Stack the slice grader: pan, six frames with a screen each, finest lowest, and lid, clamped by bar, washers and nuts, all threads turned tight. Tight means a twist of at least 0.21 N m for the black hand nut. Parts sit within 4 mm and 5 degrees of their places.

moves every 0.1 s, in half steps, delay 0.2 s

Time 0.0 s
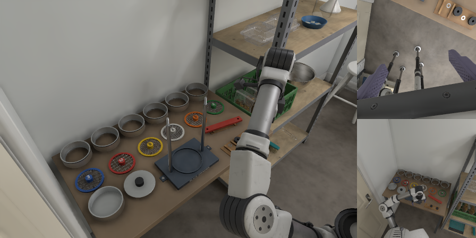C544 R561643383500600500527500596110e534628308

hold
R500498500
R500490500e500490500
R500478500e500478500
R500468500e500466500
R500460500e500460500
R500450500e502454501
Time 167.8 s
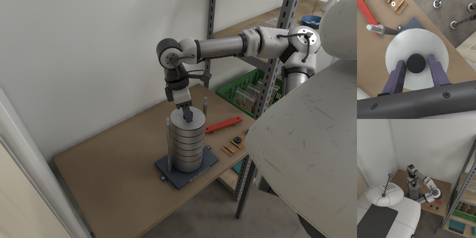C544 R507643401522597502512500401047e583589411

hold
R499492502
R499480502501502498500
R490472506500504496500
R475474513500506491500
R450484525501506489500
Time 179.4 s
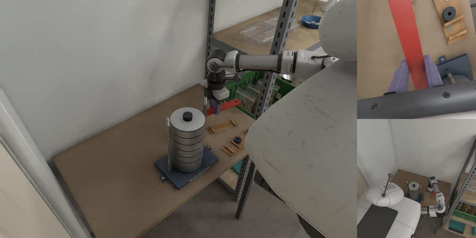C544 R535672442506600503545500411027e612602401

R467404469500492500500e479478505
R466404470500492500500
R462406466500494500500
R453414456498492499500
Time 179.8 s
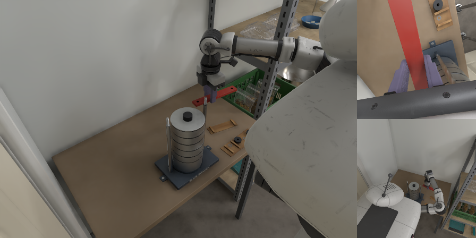C544 R528651435506600504550500414027e609596401

R445424450498492499500e456476515
R437440443500492500500e447492526
R432456436500492500500e442486523
R428474431501492498500
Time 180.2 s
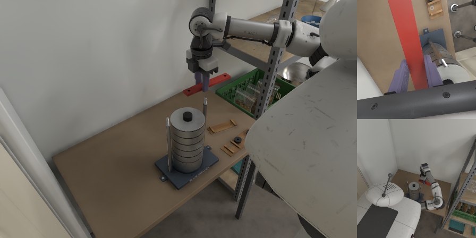C544 R518632426506600504555500417027e601588402

R428486431500492500500e433490523
R438494442500494500500e438512530
R455500457500496500500
R471500473500496500500
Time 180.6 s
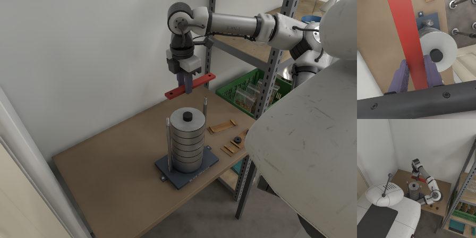C544 R502626411506600505560500420027e587585407

R484500484
hold
hold
hold
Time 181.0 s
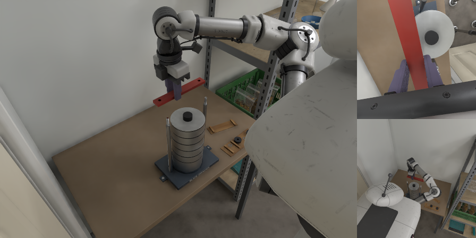C544 R495625405506600505562500422027e580586410

R500498500
R501498498
R507502490
R517508482
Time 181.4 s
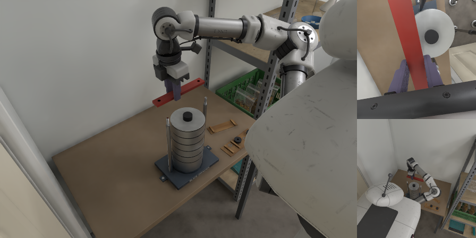C544 R495626405506600505562500422027e580586410

R526518469
R529524463
R521528473
R511526488498500499500
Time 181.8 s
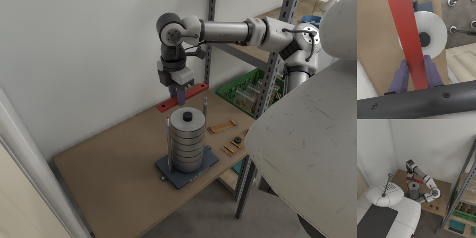C544 R499628400506600505562501422027e583586409

R504524497
R501518498
R501514498
R500512500
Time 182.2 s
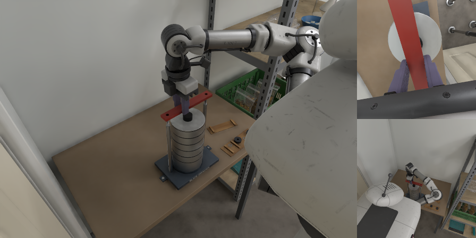C544 R501634397506600504562500422027e586589409

hold
hold
hold
R500506500
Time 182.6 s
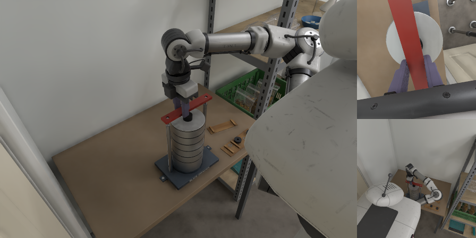C544 R501636397506600504562500422027e586590410

R500514500
R500520500
R500522500
R500518500
R500512500
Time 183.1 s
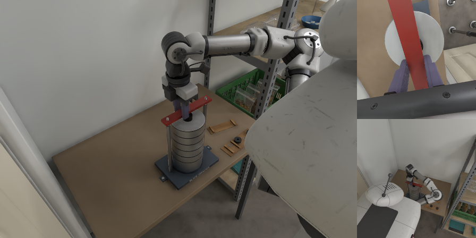C544 R501639397506600504562500422027e586591410

hold
hold
hold
R500500500500500500517
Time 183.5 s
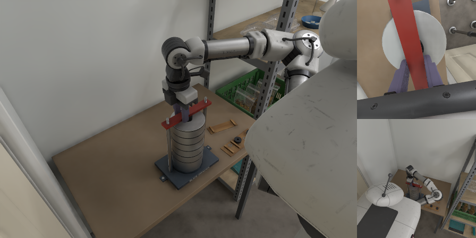C544 R501642397506600504562500422027e586592411

hold
hold
hold
hold
hold
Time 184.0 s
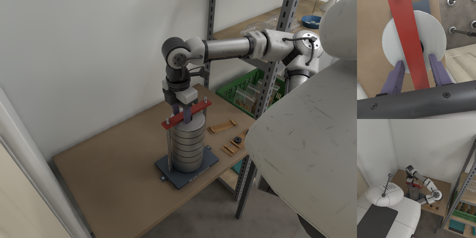C544 R501642397506600504562500422044e586592411

R500494500
R500482500
R502466501
R507450504
R523452512
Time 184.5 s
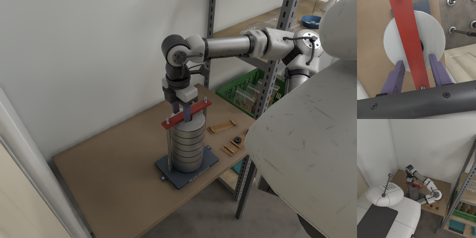C544 R501639397506600504562500422044e586591411

R545468522499500502500
R566486533499500502481
R582496542
R591500547500500500500
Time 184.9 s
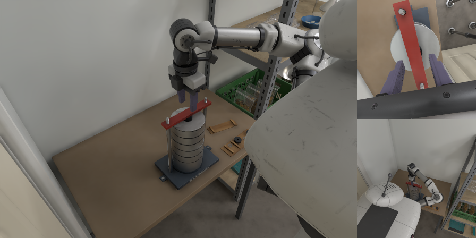C544 R508631401505600504562500422044e591590408

R594502549499500502500e590522451
R596506550e588508438
R594510549e580500432
R592518548500500500500e570504433
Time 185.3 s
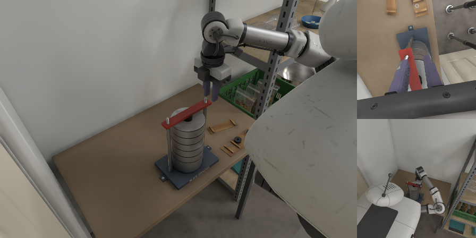C544 R528631411504600503562500422025e609597401

R589528546499500502500e562518440
R580546541e551514443
R566570533497500501500e543522455
R548586524e533538472
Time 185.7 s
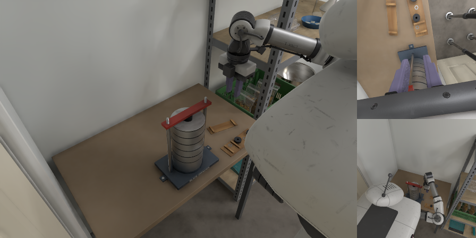C544 R547636421503600503562500422025e625599387

R530598516499500502500
R516602509
R505604503
R495606497499500502500
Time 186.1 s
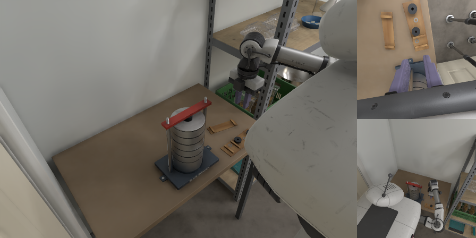C544 R557655425502600501562500422025e633607380

R489606494
R484604491
R482600490
R481588490499500502500
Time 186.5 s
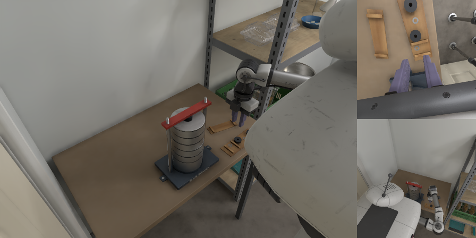C544 R556678425501600500562499422025e634619381

R484570491
R489548494
R493528496
R496514498
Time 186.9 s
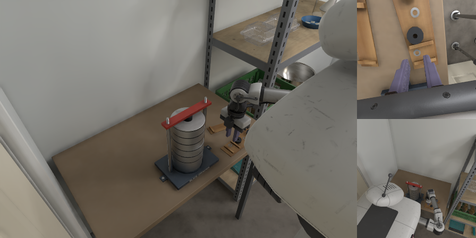C544 R553696423501600499562499422025e633628384

hold
hold
hold
R504510500
R506520501
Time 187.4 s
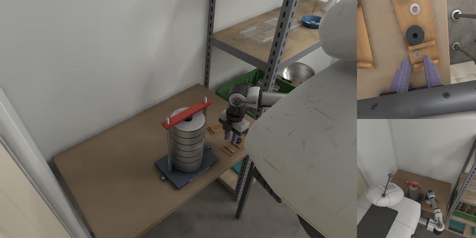C544 R552699423500600500563500422025e633630385

R506526501
R502526501
R500522500
R500516500
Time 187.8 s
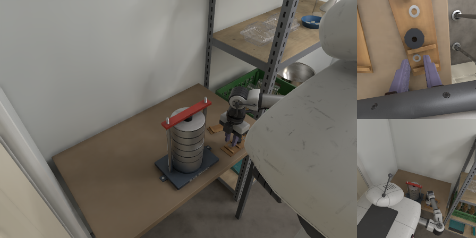C544 R553702423500600500562499422025e633631385

R500508500
hold
hold
R500502500499502502475
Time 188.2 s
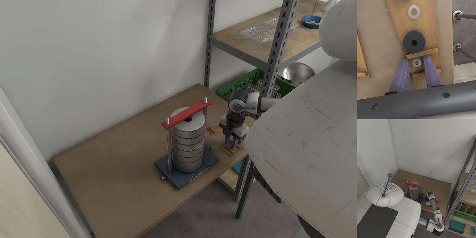C544 R553705423501600500562500422025e633633385

hold
R500504500500500500500
hold
hold
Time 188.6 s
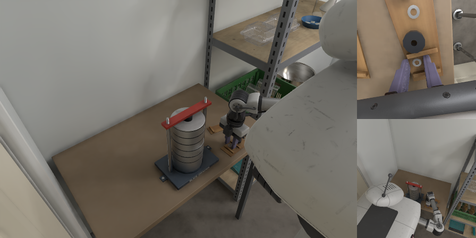C544 R553705423500600500562500421025e633633384

hold
hold
hold
R500490500e501502498
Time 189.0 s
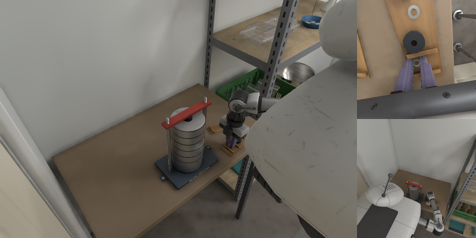C544 R553705423500600500562500422014e633633384

R500476500
R505448503
R512426504
R513408505
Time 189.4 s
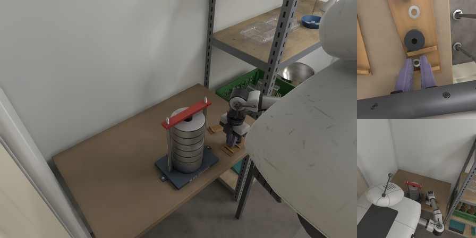C544 R553702423500600500562500422014e633633384

R512398504
R504394502
R495394497e496456500
R484396491e490456506
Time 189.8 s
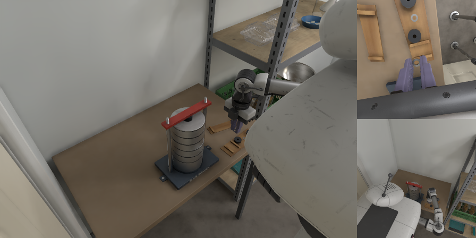C544 R555681424500600500562500422014e635622382

R475398487e483448511
R468402483
R461404479
R455406478
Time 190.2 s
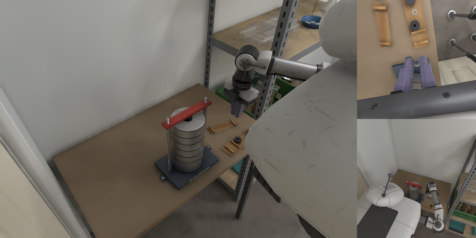C544 R551659422500600500562500422014e633612382

R450410475
R441418470
R432426466
R426438460e440460540
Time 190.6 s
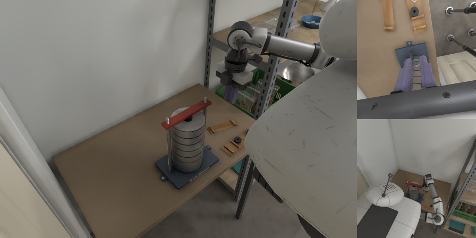C544 R541639416500600500562500422014e626600386

R419452456e432474550
R414468453500500500500e425470546
R409480451e420466539
R407490450e413486548
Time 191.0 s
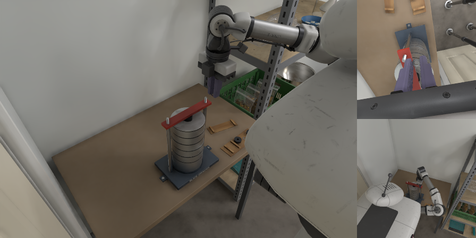C544 R525627408500600500562500422014e613591394

R407498450e406496552
R409502451e402504551
R414502453500500500500e404500539
R432504461e418508530
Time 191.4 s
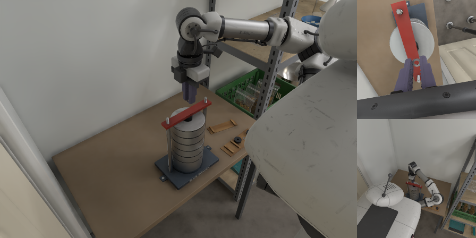C544 R504625397500600500562500422014e595586404

R452506472e438518526
R474512486e465518518
R488514496
hold
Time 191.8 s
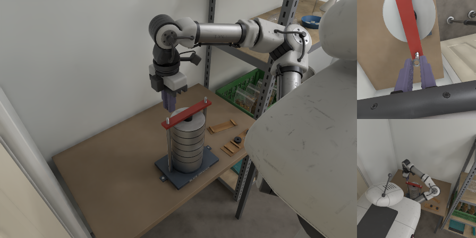C544 R491626389500600500562500422014e577588412

hold
hold
R501510498
R502520496
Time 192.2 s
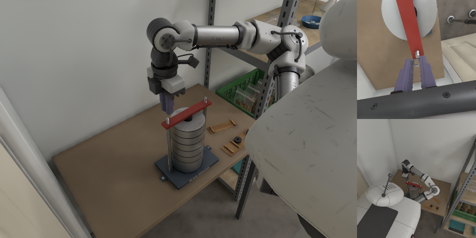C544 R490627389500600500562500422014e575589413

R500524496
R499524497
R501522498
R500516500
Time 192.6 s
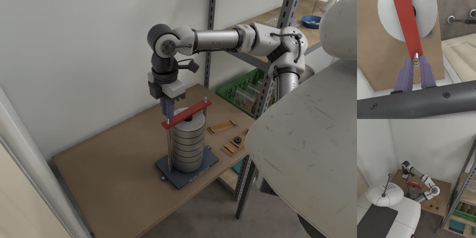C544 R490631388500600500562500422014e575590413

R499512502
R500510500
R500506500
hold
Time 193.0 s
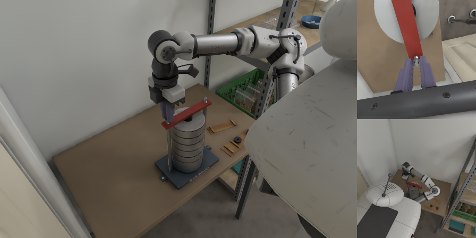C544 R490635389500600500562500422014e575592414

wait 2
R500508500
R500518500
R500520500
R500514500
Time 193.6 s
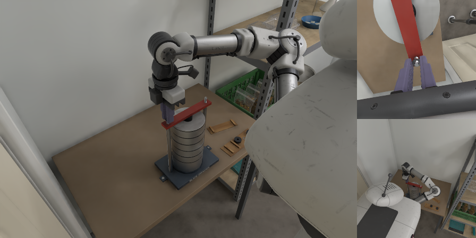C544 R490636389500600500562500422014e576592414

R500506500
hold
hold
R500502500498500499510
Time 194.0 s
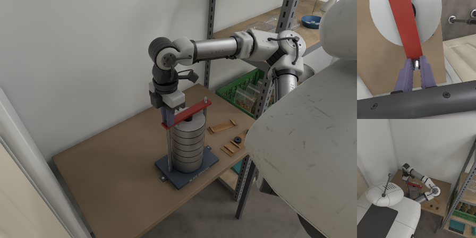C544 R490639389500600500562500422014e576594415

hold
R500502500500500500500
hold
hold
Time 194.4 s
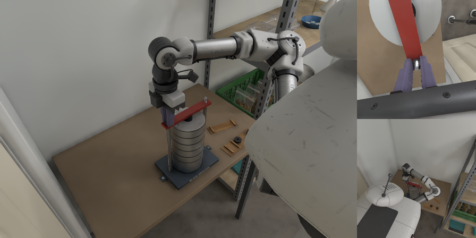C544 R490639388500600500562500422022e576594415

hold
R500496500
R500484500
R504466502
R507450504
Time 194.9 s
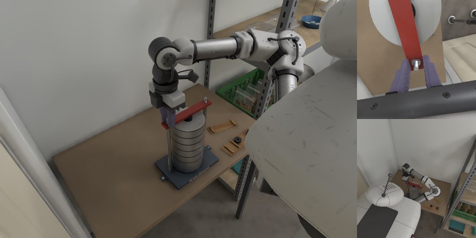C544 R490639388500600500562500422024e576593415

R521452511
R541468525
R564486537500500500505
R582496546
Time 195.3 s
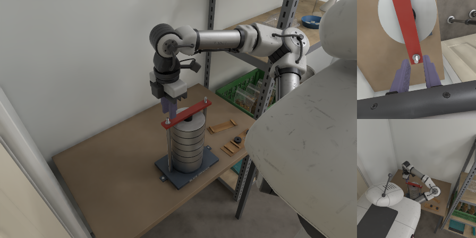C544 R493630389500600500562500422024e578591413

R591500549e593532475
R593504550e601512457
R591510549e598508449
R591518549e591502440
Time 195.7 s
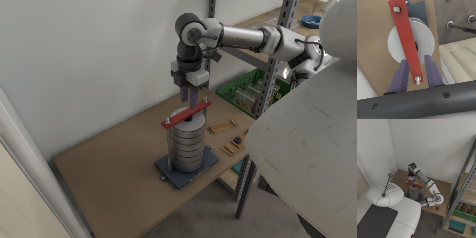C544 R509628399500600500562500422029e595596409

R589528550500500500500e584512441
R585538548e578508435
R582548546e567520443
R579556543e557518445
